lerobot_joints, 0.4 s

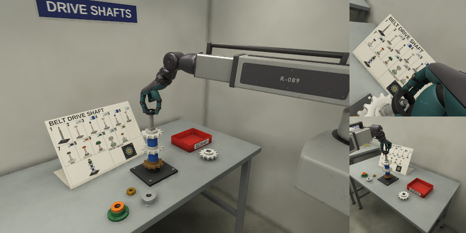R joints -25 95 107 1 -58 -2, 672 312 299, 0 -1 -100, 89 45 0, 41, tips 15 18 122, 24 73 123, 6 74 123, -8 29 69, -17 30 60. Torso joints 693. Base. Camera -82 680 560, 79 -51 -33, -55 -84 -1
{"j1.pos": -25.1, "j2.pos": 94.6, "j3.pos": 106.6, "j4.pos": 1.0, "j5.pos": -57.6, "j6.pos": -2.3, "grip.pos": 44, "thumb_x.pos": 15.2, "thumb_y.pos": 18.0, "thumb_z.pos": 121.7, "index_x.pos": 24.1, "index_y.pos": 73.0, "index_z.pos": 122.8, "middle_x.pos": 6.4, "middle_y.pos": 74.0, "middle_z.pos": 123.1, "ring_x.pos": -7.9, "ring_y.pos": 28.9, "ring_z.pos": 68.9, "little_x.pos": -16.6, "little_y.pos": 30.3, "little_z.pos": 59.7, "t1.pos": 693.0, "forward.pos": 0.0, "left.pos": 0.0, "turn_left.pos": 0.0}

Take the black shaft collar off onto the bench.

{"j1.pos": -21.5, "j2.pos": 96.4, "j3.pos": 94.0, "j4.pos": 3.5, "j5.pos": -59.7, "j6.pos": -6.4, "grip.pos": 28, "thumb_x.pos": 17.2, "thumb_y.pos": 40.0, "thumb_z.pos": 115.7, "index_x.pos": 22.8, "index_y.pos": 61.8, "index_z.pos": 121.1, "middle_x.pos": 6.0, "middle_y.pos": 61.5, "middle_z.pos": 119.7, "ring_x.pos": -7.8, "ring_y.pos": 28.3, "ring_z.pos": 63.9, "little_x.pos": -16.7, "little_y.pos": 31.3, "little_z.pos": 57.0, "t1.pos": 692.8, "forward.pos": -0.1, "left.pos": -0.1, "turn_left.pos": 0.0}
